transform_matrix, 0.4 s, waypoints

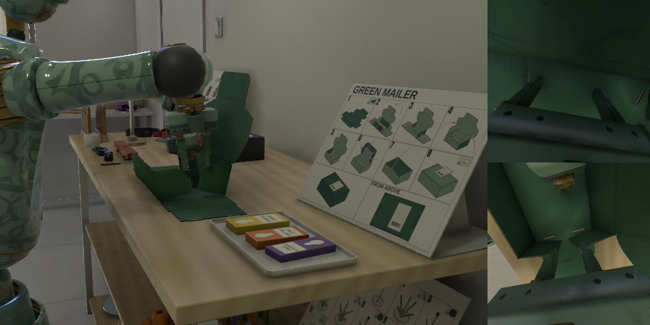R 496 -119 87, 8 0 -100, 100 0 8, 42. L 526 38 16, 14 0 -99, -3 -100 0, 96. Base. Camera 150 -1299 332, 36 91 -19, 93 -37 0
right matrix: 0.004 0.997 0.081 0.496 1.000 -0.004 -0.002 -0.119 -0.001 0.081 -0.997 0.087; gripper: 0.042
left matrix: 0.990 -0.029 0.138 0.526 -0.029 -1.000 -0.004 0.038 0.138 0.000 -0.990 0.016; gripper: 0.096
base: 0.000 0.000 0.000

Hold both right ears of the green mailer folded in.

right matrix: 0.004 1.000 -0.004 0.493 1.000 -0.004 0.002 -0.118 0.002 -0.004 -1.000 0.074; gripper: 0.021
left matrix: 0.991 -0.034 0.127 0.525 -0.033 -0.999 -0.007 0.038 0.127 0.003 -0.992 0.006
base: 0.000 0.000 -0.001
